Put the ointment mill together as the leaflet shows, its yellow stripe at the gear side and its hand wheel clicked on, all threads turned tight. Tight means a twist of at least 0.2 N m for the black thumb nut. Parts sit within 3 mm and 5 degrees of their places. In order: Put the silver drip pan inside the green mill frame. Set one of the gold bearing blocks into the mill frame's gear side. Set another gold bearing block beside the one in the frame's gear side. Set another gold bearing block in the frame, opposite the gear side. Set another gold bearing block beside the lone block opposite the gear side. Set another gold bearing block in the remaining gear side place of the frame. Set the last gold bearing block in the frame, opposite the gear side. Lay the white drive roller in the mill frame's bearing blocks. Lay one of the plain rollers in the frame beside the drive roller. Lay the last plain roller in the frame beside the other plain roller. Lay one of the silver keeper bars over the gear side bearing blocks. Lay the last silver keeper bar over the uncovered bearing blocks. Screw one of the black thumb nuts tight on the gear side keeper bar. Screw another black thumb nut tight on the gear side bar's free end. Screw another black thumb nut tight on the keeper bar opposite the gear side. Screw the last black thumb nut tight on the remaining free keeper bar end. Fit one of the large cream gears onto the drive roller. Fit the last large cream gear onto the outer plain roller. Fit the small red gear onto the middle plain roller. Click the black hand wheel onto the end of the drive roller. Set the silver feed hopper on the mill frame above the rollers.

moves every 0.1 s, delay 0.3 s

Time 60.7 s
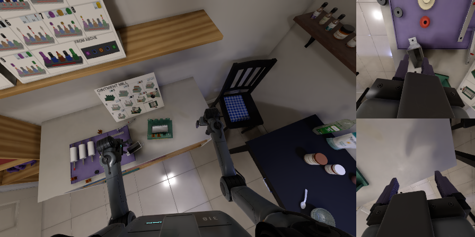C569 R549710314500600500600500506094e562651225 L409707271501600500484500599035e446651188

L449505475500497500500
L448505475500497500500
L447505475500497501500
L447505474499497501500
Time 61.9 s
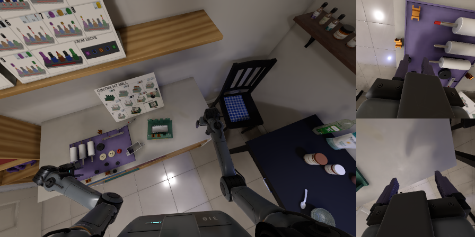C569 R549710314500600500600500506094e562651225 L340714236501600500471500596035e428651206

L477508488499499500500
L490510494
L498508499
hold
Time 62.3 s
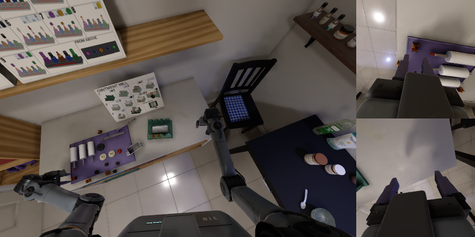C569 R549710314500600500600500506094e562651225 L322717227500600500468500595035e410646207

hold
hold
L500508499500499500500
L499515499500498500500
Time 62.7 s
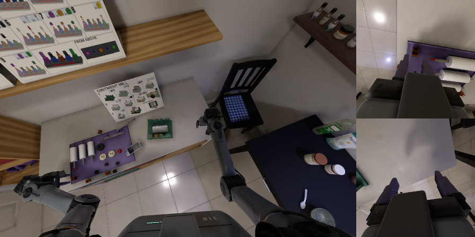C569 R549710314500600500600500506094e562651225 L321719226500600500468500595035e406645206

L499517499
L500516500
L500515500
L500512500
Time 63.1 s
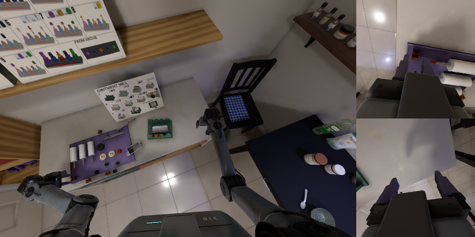C569 R549710314500600500600500506094e562651225 L320723226500600500466500594035e405644206

L500507500
hold
hold
L500500500500499501465
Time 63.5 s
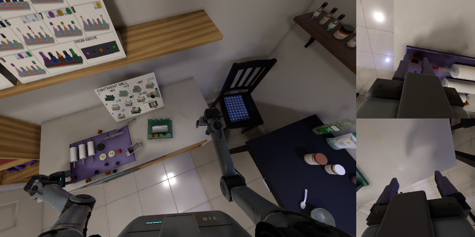C569 R549710314500600500600500506094e562651225 L320729226500600500466500594035e403643207

hold
L500500500500500500500
hold
hold
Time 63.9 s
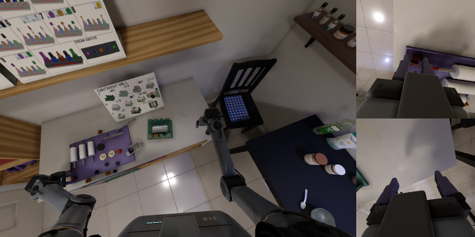C569 R549710314500600500600500506094e562651225 L320730226499600500465500594035e403643207

hold
hold
hold
L500492500
L501482500
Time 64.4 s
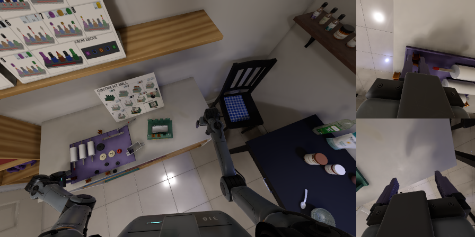C569 R549710314500600500600500506094e562651225 L320730226500600500465500594018e403643207

L506471504
L512465510500501500500
L525471520500502499500
L536481528500503499500
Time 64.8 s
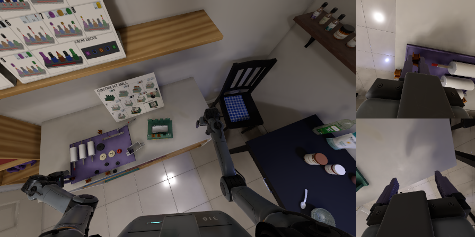C569 R549710314500600500600500506094e562651225 L321724226499600500465500594018e405644206

L544489534500503500500
L547493536500503500500
L547494537500503499500
L546493537500503499500
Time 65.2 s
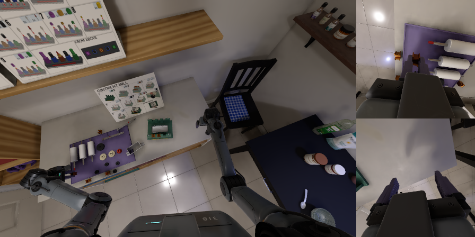C569 R549710314500600500600500506094e562651225 L333713236499600500468500595018e417648207

L547493537500503500500
L547494537501503500500
L547495536501503499500
L546494537500502499500
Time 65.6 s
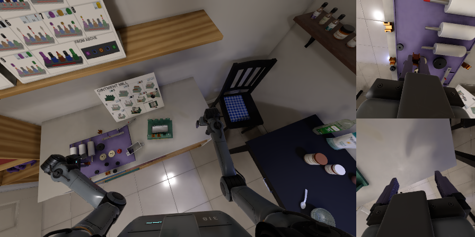C569 R549710314500600500600500506094e562651225 L354710252499600499473500596018e431652206

L546493537500503500500
L546493536500503500500
L547494537500503500500
L547494537500503500500
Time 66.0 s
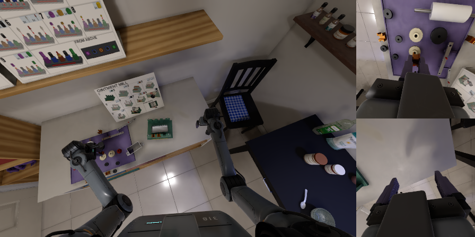C569 R549710314500600500600500506094e562651225 L375707268500600500476500597018e438652204

L546493536501503499500
L546493536501503499500
L547493537500503500500
L546494537500503500500
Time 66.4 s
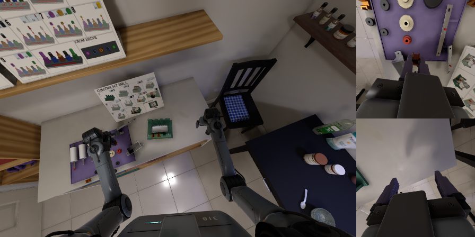C569 R549710314500600500600500506094e562651225 L395704284499600500481500598018e438652204

L546494537500503499500
L548495537500503499500
L548496537500503500500
L547498537501503500500
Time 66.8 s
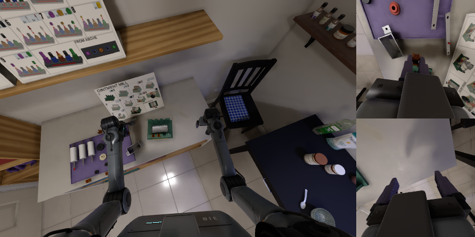C569 R549710314500600500600500506094e562651225 L416702300499600500486500599018e437652211

L547500537501503500500
L546501536500503500500
L539502531500502499500
L531504524501502499500
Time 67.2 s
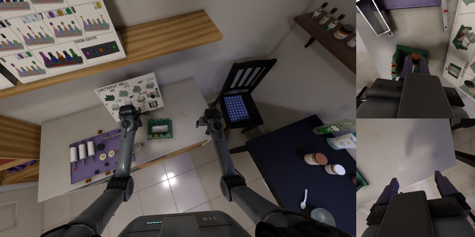C569 R549710314500600500600500506094e562651225 L437700316499600500490500600018e439649224

L518512513
L507519505
L501517501500500500500
L500511500
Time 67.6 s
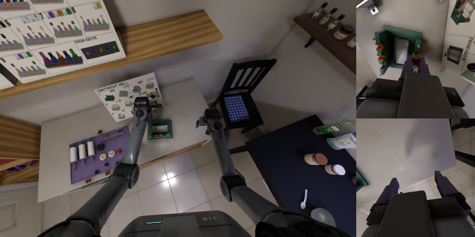C569 R549710314500600500600500506094e562651225 L453702329499600500494500600018e445644238

hold
hold
hold
hold
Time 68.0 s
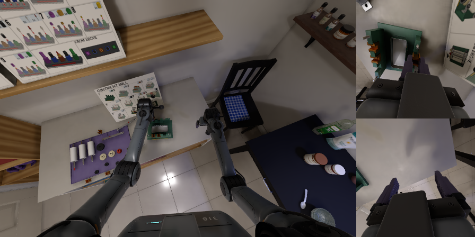C569 R549710314500600500600500506094e562651225 L454709329499600500494500600018e447643240

hold
L499500500
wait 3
L499503500
L499506500
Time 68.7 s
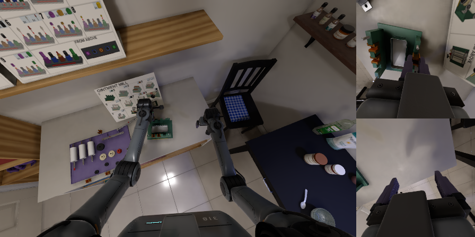C569 R549710314500600500600500506094e562651225 L453709329499600500494500600018e447643240

L500506500
L500506500
hold
hold
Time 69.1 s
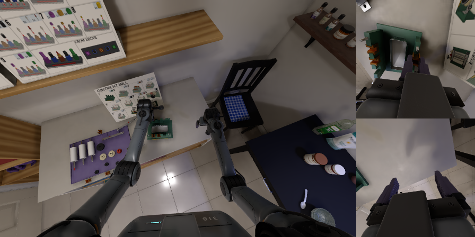C569 R549710314500600500600500506094e562651225 L453710329499600500494500600018e447643240

hold
L499505500e497500500
L499510500e497500501
L499512500
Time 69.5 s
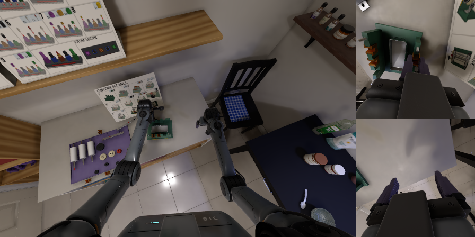C569 R549710314500600500600500506094e562651225 L453712329500600500494500600018e447643240

L499512500500500500513
L499507500
hold
hold
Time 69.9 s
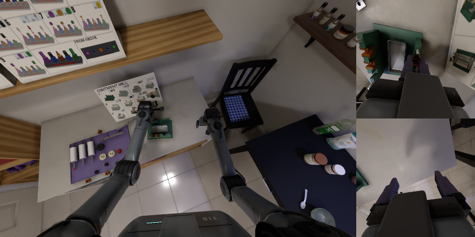C569 R549710314500600500600500506094e562651225 L453716329500600500494500600018e446642241

hold
hold
hold
hold
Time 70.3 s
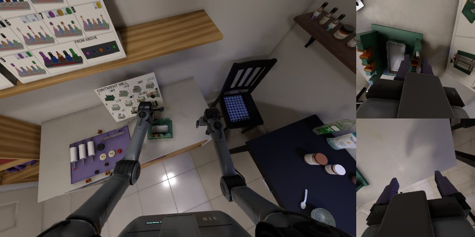C569 R549710314500600500600500506094e562651225 L453717329500600500494500600031e447642241

L500492500
L500483500
L497476498
L493473493500499500504
L483481482500498500500
L472492472500497500500
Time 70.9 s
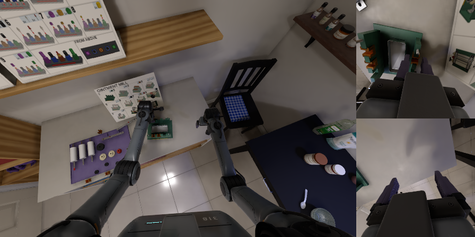C569 R549710314500600500600500506094e562651225 L453713329500600500494500600031e446643240

L463498463500496500500
L460499460500496500500
L458500459499496500500
L458501458499496500500
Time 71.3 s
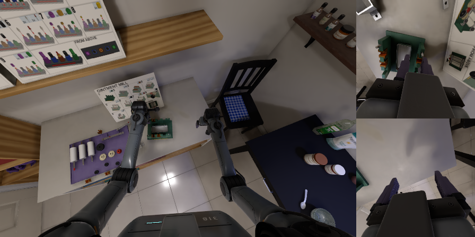C569 R549710314500600500600500506094e562651225 L446705322500600501491499600031e443647231

L458503458500496500500
L459505458500496500500
L459506459499496501500
L459507460499496501500
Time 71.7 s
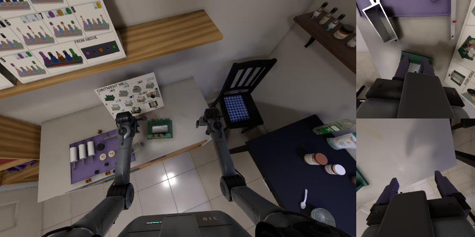C569 R549710314500600500600500506094e562651225 L428705304500600500485500599035e439651214

L458507460500496500500
L459507459500496500500
L459507459500496500500
L458507459500496500500
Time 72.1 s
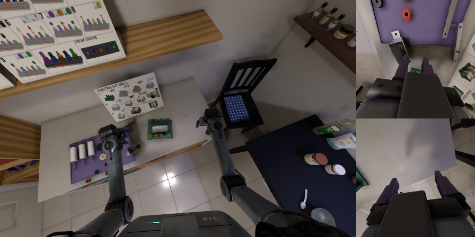C569 R549710314500600500600500506094e562651225 L409707286500600500479500598035e441652201

L459507459499496501500
L459507459499496501500
L458507459500496500500
L458507460500496500500
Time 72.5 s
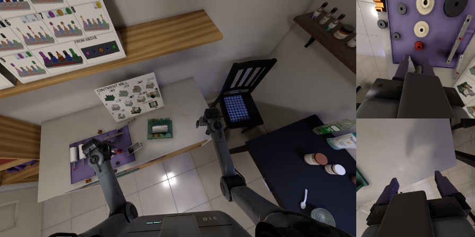C569 R549710314500600500600500506094e562651225 L391710268501600501473499596035e446652196

L459507460500497501500
L458507459500496501500
L459507459499496500500
L459506460499496500500
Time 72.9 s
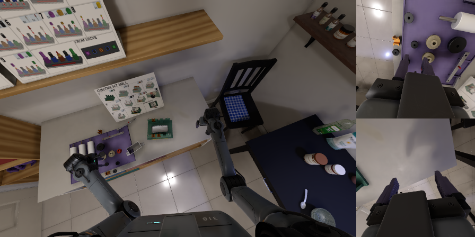C569 R549710314500600500600500506094e562651225 L373713250501600501467500594035e447652198

L463506464500496501500
L470507470500497501500
L482509482
L491510492
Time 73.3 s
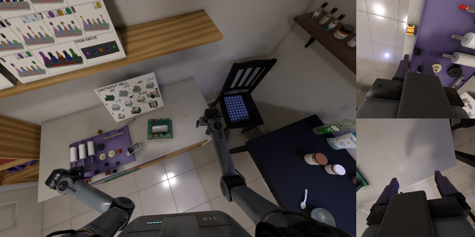C569 R549710314500600500600500506094e562651225 L354716232501600500461500592035e439652202

L498507497
hold
L500500500
hold
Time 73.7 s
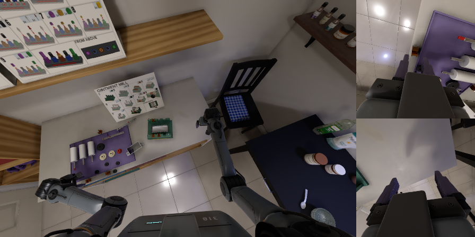C569 R549710314500600500600500506094e562651225 L345720223500600500459500591035e433652203

hold
hold
L500508500500499500500
L500516500500498500500e495499497
L500518500
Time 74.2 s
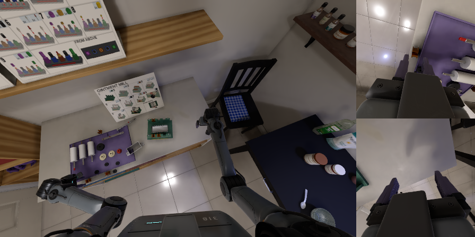C569 R549710314500600500600500506094e562651225 L345721223500600500459500591035e433652203

L500516499
L501514500
L501512500
L500507500
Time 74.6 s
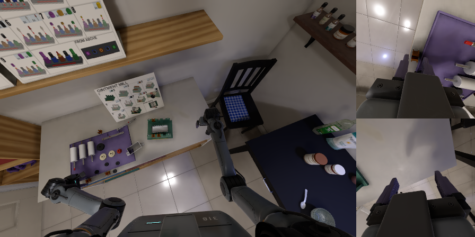C569 R549710314500600500600500506094e562651225 L345727222500600500457500590035e431652202

hold
hold
L500500500500500500465
hold
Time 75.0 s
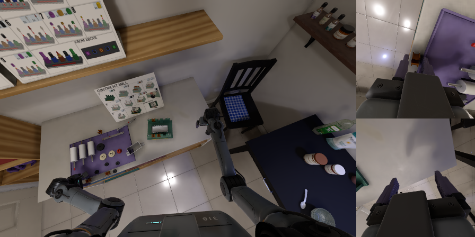C569 R549710314500600500600500506094e562651225 L345732222500600500457500590035e430652202

L500500500
hold
hold
hold
hold
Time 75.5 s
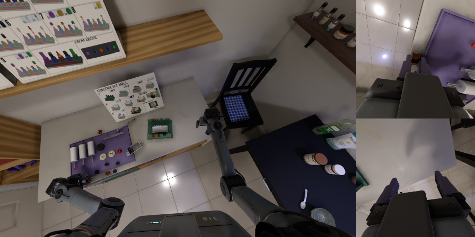C569 R549710314500600500600500506094e562651225 L345732222500600500457500590019e430652202

hold
L500491500
L501482501
L507478507
L516477515500501499500
L528481526500503499500
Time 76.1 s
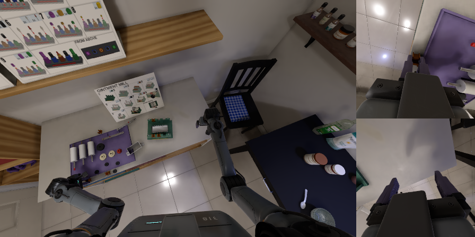C569 R549710314500600500600500506094e562651225 L345730222500600500457500590018e431652202

L538486534500504500500
L543489539500504500500
L544489540500504500500
L543488540500504500500
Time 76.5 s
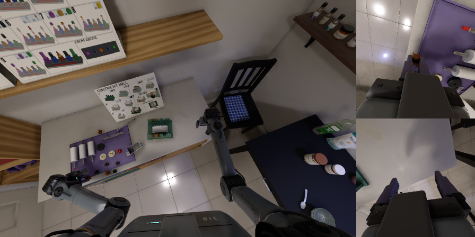C569 R549710314500600500600500506094e562651225 L352721229500600500459500591018e438652202

L544488540500504499500
L544488540500504499500
L544488541501504500500
L543488540501504500500
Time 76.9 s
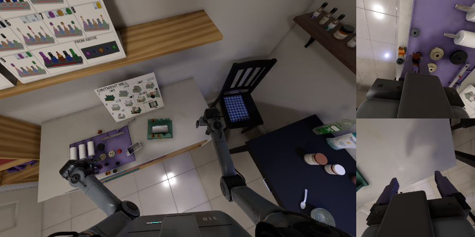C569 R549710314500600500600500506094e562651225 L371715246499600500465500594018e447652197

L543488540500504499500
L543488541500504499500
L543488541500504500500
L544488540500504500500
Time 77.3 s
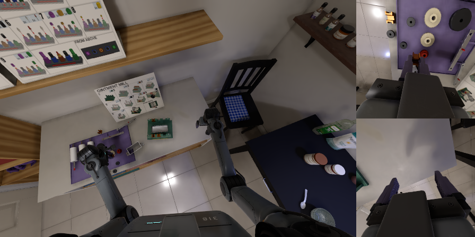C569 R549710314500600500600500506094e562651225 L391710264499600500471500596018e447652193

L544488541501504500500
L544489541501504499500
L544490541500504499500
L544492541500504500500
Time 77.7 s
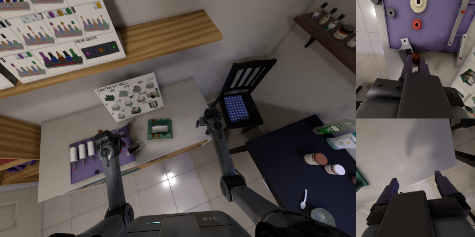C569 R549710314500600500600500506094e562651225 L411705282499600500477500597018e441652197

L544495541500504500500
L545499541501504499500
L545500541501504499500
L545500541500504500500
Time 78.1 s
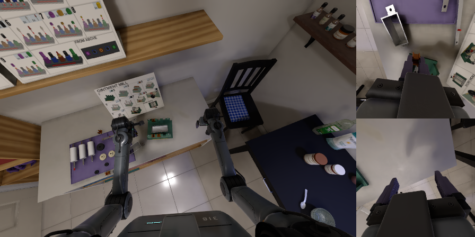C569 R549710314500600500600500506094e562651225 L430701300499600500483500599018e438652210

L544500540500504500500
L538502535501504500500
L530504527501503499500
L518512516
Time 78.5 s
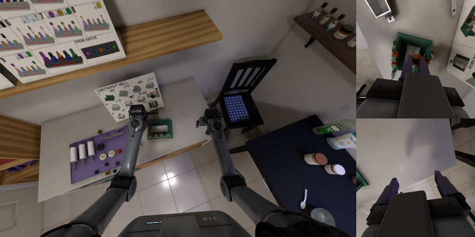C569 R549710314500600500600500506094e562651225 L450701318500600500489500599018e443648228

L507519507
L501517501
L500510500
L500505500
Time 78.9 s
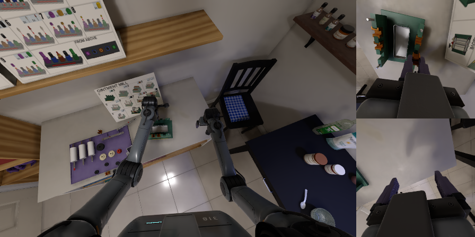C569 R549710314500600500600500506094e562651225 L463703330500600500493500600018e449642241

hold
hold
hold
L500502500
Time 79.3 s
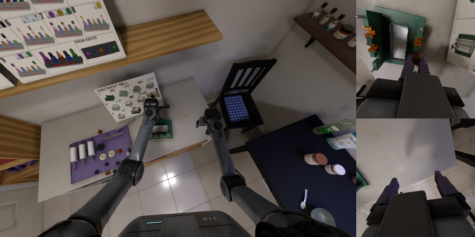C569 R549710314500600500600500506094e562651225 L464709330500600500493500600018e450642241

L500505500
L500507500
L500506500
L500503500
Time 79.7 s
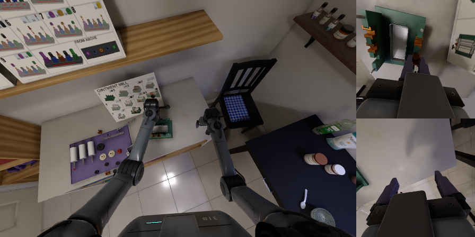C569 R549710314500600500600500506094e562651225 L464710330500600500493500600018e450642241

L500501500
L500500500500500501500
hold
hold
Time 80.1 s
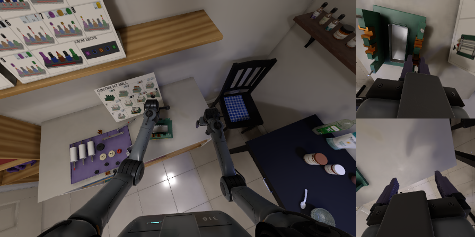C569 R549710314500600500600500506094e562651225 L464712330500600500493500600018e451642242

L500505500e497501500
L500511500
L499513500
L500511500500501500513
